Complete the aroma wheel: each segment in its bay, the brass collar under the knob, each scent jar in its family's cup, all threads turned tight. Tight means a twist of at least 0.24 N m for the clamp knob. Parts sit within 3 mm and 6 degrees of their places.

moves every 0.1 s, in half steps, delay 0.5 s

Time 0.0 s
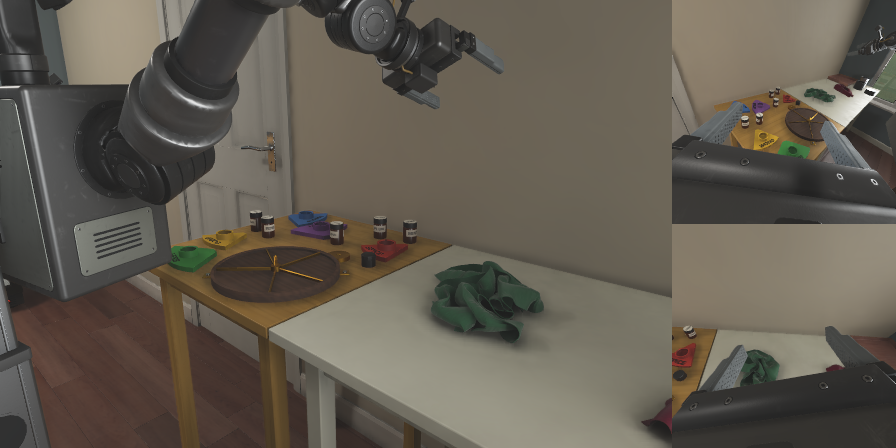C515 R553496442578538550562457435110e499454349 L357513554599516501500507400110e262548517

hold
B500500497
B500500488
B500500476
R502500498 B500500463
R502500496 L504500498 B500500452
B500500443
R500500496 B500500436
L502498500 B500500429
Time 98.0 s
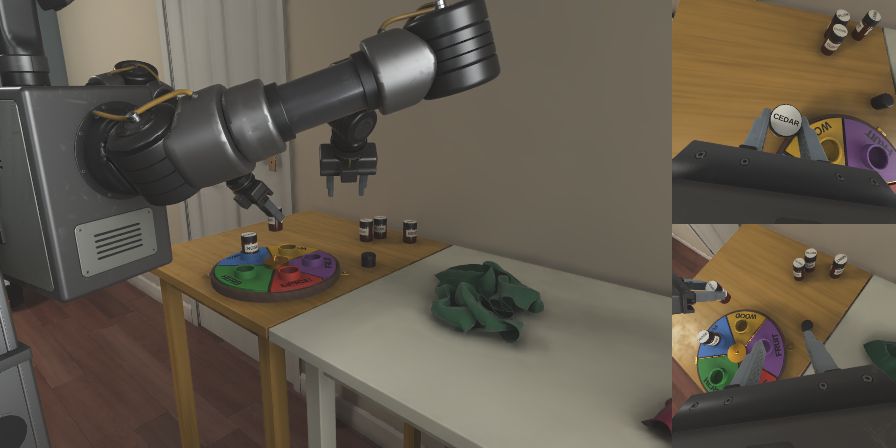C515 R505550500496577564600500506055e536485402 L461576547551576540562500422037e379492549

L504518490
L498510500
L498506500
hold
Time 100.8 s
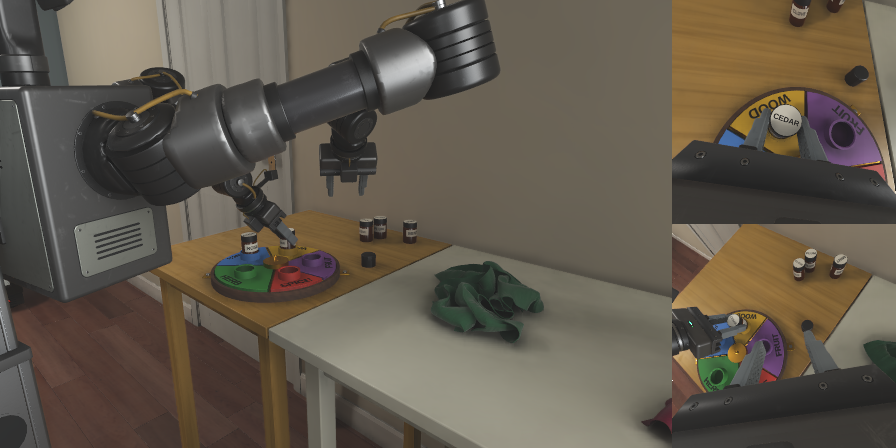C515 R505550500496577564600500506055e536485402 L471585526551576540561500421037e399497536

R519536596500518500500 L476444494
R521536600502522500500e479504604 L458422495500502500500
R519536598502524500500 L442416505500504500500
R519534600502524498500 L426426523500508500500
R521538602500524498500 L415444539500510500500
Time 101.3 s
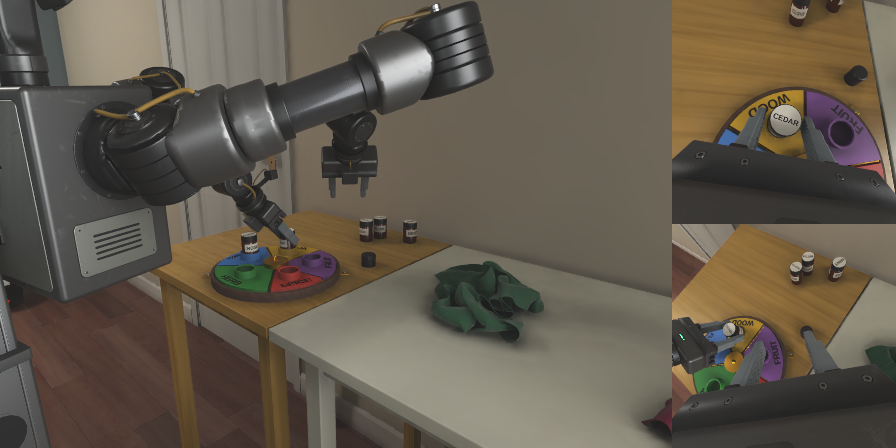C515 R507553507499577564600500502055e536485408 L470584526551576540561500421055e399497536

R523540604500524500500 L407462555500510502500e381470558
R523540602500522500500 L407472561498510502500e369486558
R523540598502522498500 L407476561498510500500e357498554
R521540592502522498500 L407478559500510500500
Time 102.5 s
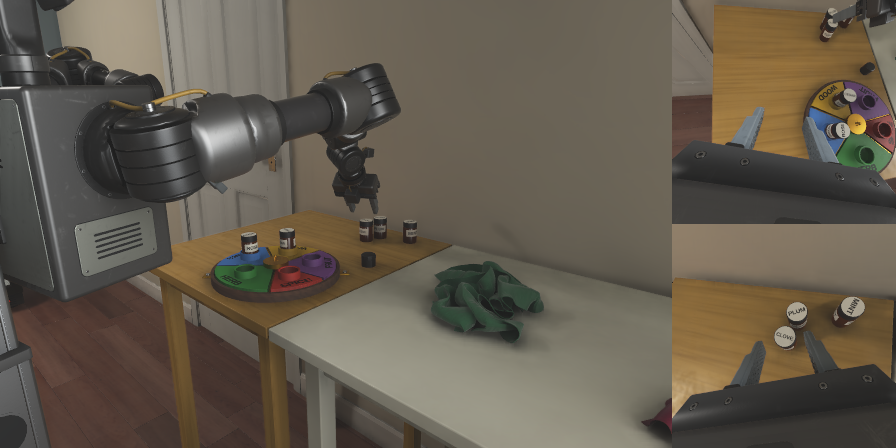C515 R519577563524577559593500463055e514501464 L423556550557576530547500412055e337482557

L468492522
hold
hold
L502500500
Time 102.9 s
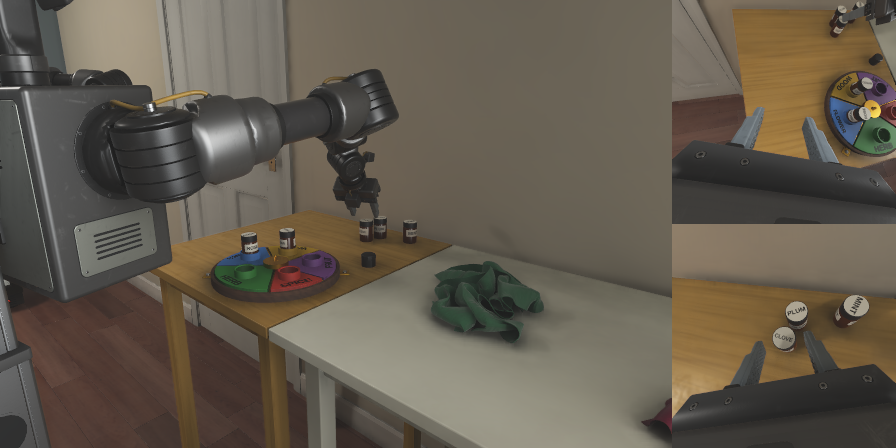C515 R519579563524577559593500463055e513503465 L405551561559576526541500409055e307488554

hold
R500508502
R504524508
R506540512
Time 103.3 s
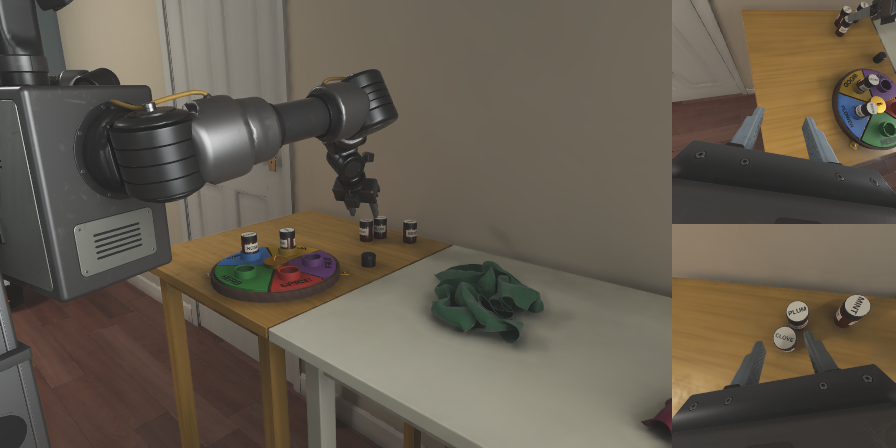C515 R519579564524577559593500463055e513503466 L399550565559577526540500408055e297491551

R508548514
R506544514
R504532512
R502518506
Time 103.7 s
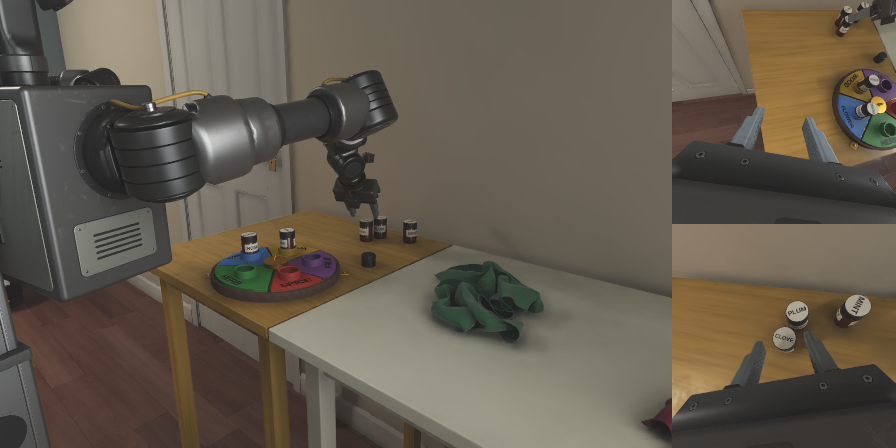C515 R519580564524577560593500463055e513503466 L399550565559577526540500408055e297491551

hold
R500502500
hold
R500500500500500500477
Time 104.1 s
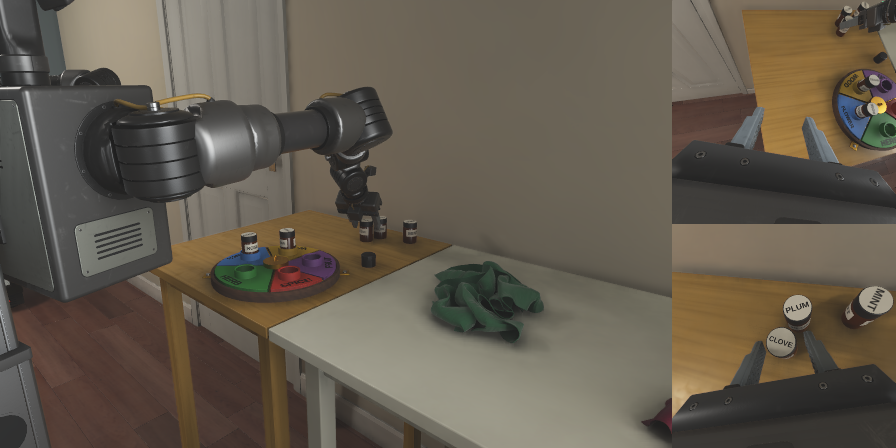C515 R520590567524577559593500463055e511510469 L399550565559577526540500408055e297491551

hold
hold
hold
hold
hold
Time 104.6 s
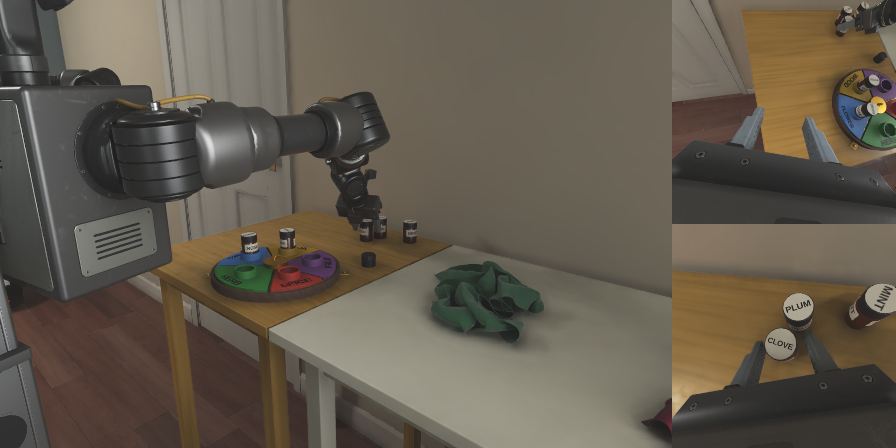C515 R521591568524577559593500463055e510512470 L399550565559577526540500408055e297491551

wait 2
R496472492
R490444482500496500500e516450480
R475432458500488500500
R459442433500478500500
R453462419500470500500
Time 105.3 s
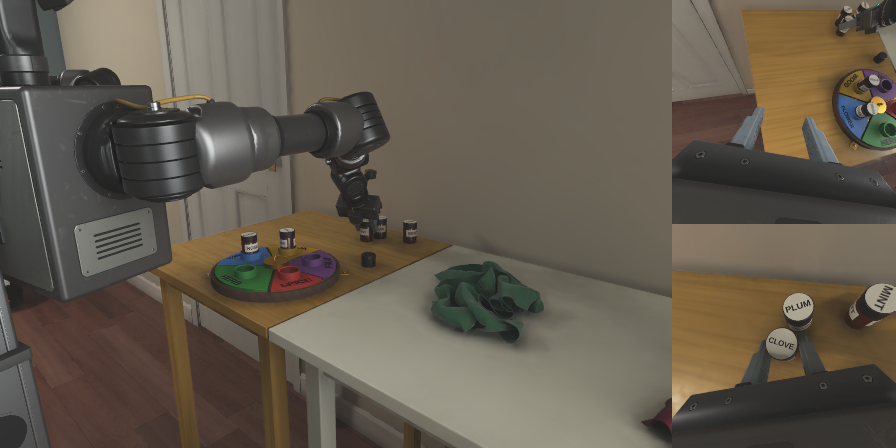C515 R521591567524577559593500463037e510512469 L399550565559577526540500408055e297491551

R449480413500464500500
R447492411500462502500
R445494409500460502500e545484423
R443494411500460500500
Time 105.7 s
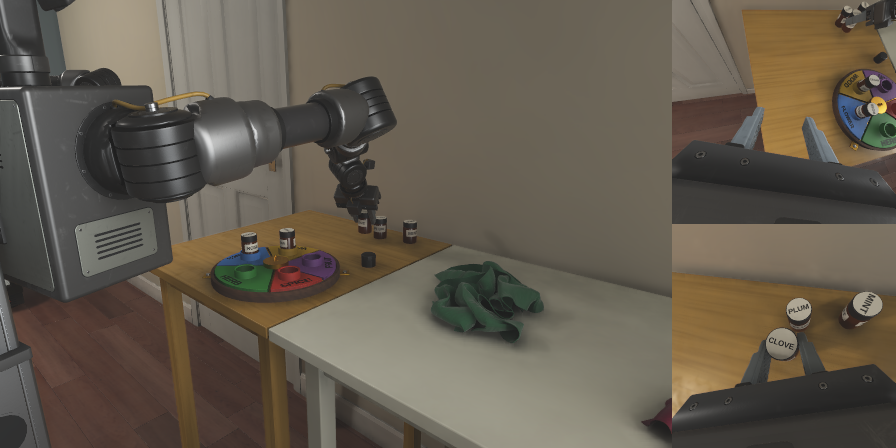C515 R518583564522577560594500466037e514504465 L399550565559577526540500408055e297491551

R443494409498460500500
R443496407498460502500
R445496407500460502500
R445496407500462500500e525498430
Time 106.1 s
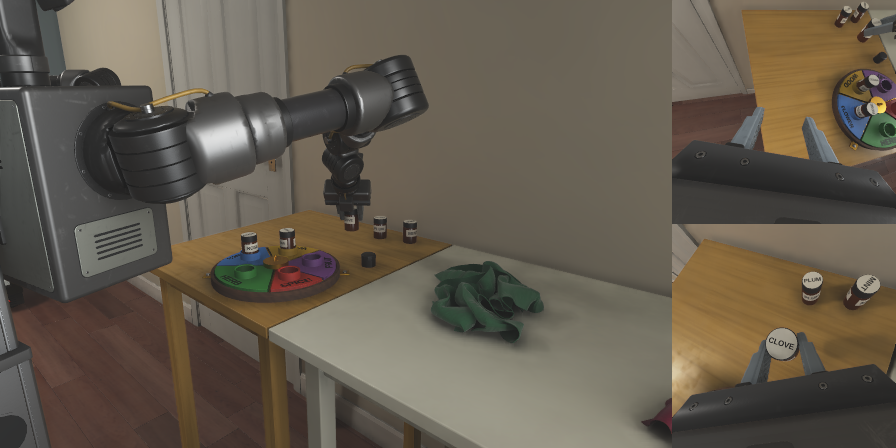C515 R508577546508576564599500488037e525498449 L399550565559577526540500408055e297491551

R445494407500462500500e519496436
R443492407500462500500e515498440
R443494407498460502500e513502442
R445498407498462502500e511504446
